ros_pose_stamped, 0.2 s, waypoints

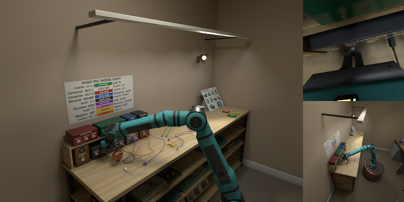R 913 272 50, 54 -9 -84, -16 -99 0, 10. Camera -100 1122 733, 55 -80 -24, -82 -57 -1
pose: {position: {x: 0.9131, y: 0.2722, z: 0.0495}, orientation: {x: 0.956, y: -0.078, z: 0.283, w: 0.022}}
gripper: {position: 0.0099}

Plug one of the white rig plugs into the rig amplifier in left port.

pose: {position: {x: 0.9127, y: 0.2728, z: 0.0488}, orientation: {x: 0.952, y: -0.078, z: 0.296, w: 0.023}}
gripper: {position: 0.0000}
